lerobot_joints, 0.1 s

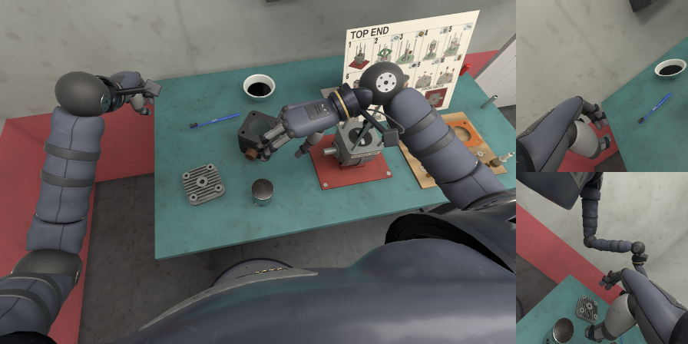R joints 6 45 -9 123 101 -76 -55, 359 -142 237, 0 42 -91, 0 91 42, 76, tips 15 1 124, 24 92 125, 6 92 125, -10 40 66, -22 39 60. L joints 30 18 -26 107 15 -81 24, 595 135 214, 15 -6 -99, -98 13 -16, 15, tips 16 -33 123, 23 -62 125, 6 -63 124, -10 -40 65, -21 -39 59. Torso joints 724. Base. Head -16 63. Camera 111 -17 687, 43 -12 -89, -27 -96 0
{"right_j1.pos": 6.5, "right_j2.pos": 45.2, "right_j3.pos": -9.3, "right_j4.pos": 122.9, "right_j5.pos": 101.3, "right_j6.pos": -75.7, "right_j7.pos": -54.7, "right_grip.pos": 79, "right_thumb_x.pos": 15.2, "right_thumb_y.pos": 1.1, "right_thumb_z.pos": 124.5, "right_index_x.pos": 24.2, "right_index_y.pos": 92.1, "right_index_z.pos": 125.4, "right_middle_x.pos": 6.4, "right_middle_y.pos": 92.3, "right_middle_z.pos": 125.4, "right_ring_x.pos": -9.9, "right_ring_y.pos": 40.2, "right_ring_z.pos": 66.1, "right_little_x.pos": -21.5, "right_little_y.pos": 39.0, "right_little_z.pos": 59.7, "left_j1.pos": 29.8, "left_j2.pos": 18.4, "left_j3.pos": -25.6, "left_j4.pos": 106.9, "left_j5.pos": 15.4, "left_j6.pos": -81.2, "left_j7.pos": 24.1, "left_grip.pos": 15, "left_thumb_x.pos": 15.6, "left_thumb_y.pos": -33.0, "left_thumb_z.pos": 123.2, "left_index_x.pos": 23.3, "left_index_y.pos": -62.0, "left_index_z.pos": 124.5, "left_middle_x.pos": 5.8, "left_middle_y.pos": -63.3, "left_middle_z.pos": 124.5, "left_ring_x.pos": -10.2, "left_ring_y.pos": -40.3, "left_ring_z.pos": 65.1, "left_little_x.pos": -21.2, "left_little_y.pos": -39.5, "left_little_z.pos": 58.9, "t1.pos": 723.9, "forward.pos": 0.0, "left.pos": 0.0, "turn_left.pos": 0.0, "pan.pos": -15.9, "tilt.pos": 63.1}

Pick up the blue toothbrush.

{"right_j1.pos": 6.5, "right_j2.pos": 45.1, "right_j3.pos": -9.4, "right_j4.pos": 122.9, "right_j5.pos": 101.2, "right_j6.pos": -75.6, "right_j7.pos": -54.8, "right_grip.pos": 80, "right_thumb_x.pos": 14.9, "right_thumb_y.pos": 0.6, "right_thumb_z.pos": 124.5, "right_index_x.pos": 24.2, "right_index_y.pos": 92.3, "right_index_z.pos": 125.4, "right_middle_x.pos": 6.3, "right_middle_y.pos": 92.5, "right_middle_z.pos": 125.4, "right_ring_x.pos": -9.9, "right_ring_y.pos": 40.3, "right_ring_z.pos": 65.4, "right_little_x.pos": -21.4, "right_little_y.pos": 39.0, "right_little_z.pos": 59.7, "left_j1.pos": 33.0, "left_j2.pos": 12.5, "left_j3.pos": -32.3, "left_j4.pos": 96.7, "left_j5.pos": 8.3, "left_j6.pos": -80.2, "left_j7.pos": 31.1, "left_grip.pos": 24, "left_thumb_x.pos": 14.6, "left_thumb_y.pos": -27.8, "left_thumb_z.pos": 123.9, "left_index_x.pos": 23.3, "left_index_y.pos": -65.9, "left_index_z.pos": 125.2, "left_middle_x.pos": 5.8, "left_middle_y.pos": -66.3, "left_middle_z.pos": 125.2, "left_ring_x.pos": -9.9, "left_ring_y.pos": -40.3, "left_ring_z.pos": 66.0, "left_little_x.pos": -21.1, "left_little_y.pos": -39.5, "left_little_z.pos": 59.6, "t1.pos": 724.2, "forward.pos": -0.1, "left.pos": 0.0, "turn_left.pos": 0.0, "pan.pos": -16.0, "tilt.pos": 63.1}
